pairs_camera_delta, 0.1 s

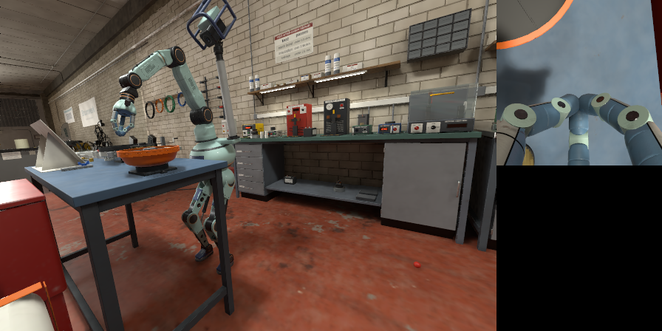R -575 -147 900, -8 98 -17, -99 -10 -11, 0, tips 0 -8 147, 6 3 147, -6 3 147. Base. Camera 1008, -7 -98 -18

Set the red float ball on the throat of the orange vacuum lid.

position x=+1 y=+0 z=+0 rotation rx=+0.1 ry=-0.1 rz=+0.1 thumb thumb_x=+0 thumb_y=+3 thumb_z=-2 index index_x=-5 index_y=-2 index_z=-3 middle middle_x=+4 middle_y=-3 middle_z=-3 | base forward=-5 left=+14 turn_left=+1.3
